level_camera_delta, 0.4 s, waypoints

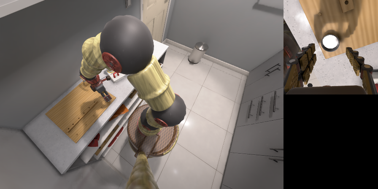R -283 700 349, 2 100 1, -61 0 79, 71. Base. Camera 795, 0 89 45, 100 0 0

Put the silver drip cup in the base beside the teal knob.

R493515491499500501500
